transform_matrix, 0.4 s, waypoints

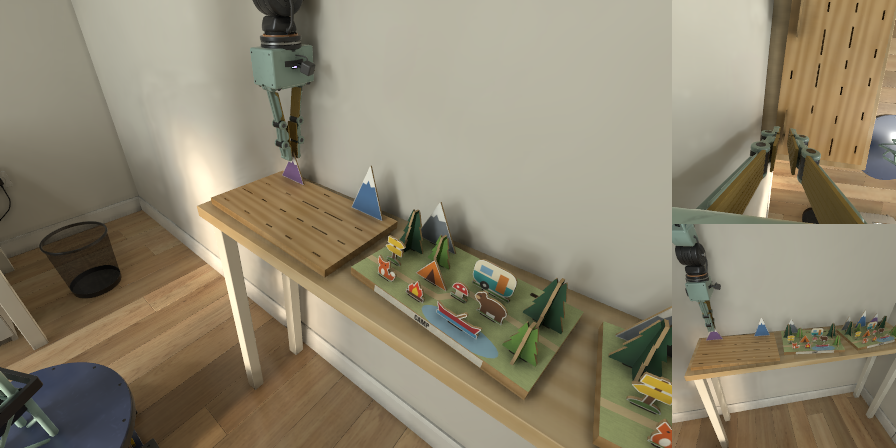R 549 574 867, 1 2 -100, -52 -86 -2, 16. Camera 844 -232 1184, -18 82 -54, 98 21 0
matrix: 0.855 -0.518 0.010 0.549 -0.518 -0.855 0.017 0.574 0.000 -0.020 -1.000 0.867; gripper: 0.016

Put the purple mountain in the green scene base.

matrix: 0.855 -0.518 0.013 0.549 -0.518 -0.855 0.020 0.575 0.001 -0.024 -1.000 0.832
